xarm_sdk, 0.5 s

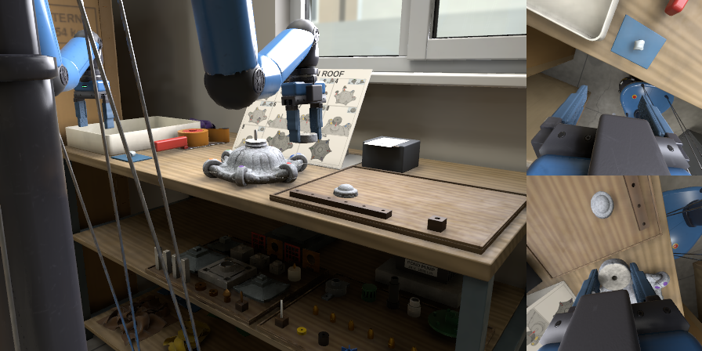R 458 -231 122, -5 -8 -100, -89 46 1, 56. L 438 414 121, 0 0 -100, 0 -100 0, 94. Base. Camera -498 -594 296, 87 43 -25, 44 -90 -1
right.set_servo_cartesian([458.2, -231.2, 122.5, 179.5, -5.5, -117.3])
right.set_gripper_position(503)
left.set_servo_cartesian([438.2, 413.9, 120.5, 180.0, 0.0, 0.1])
left.set_gripper_position(850)
base.move(0.0, 0.0, 0.0)

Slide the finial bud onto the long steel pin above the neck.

right.set_servo_cartesian([488.4, -134.6, 140.2, 180.3, 0.0, -109.1])
right.set_gripper_position(468)
left.set_servo_cartesian([438.3, 413.9, 120.4, 180.0, -0.1, 0.1])
base.move(0.1, 0.2, 0.0)
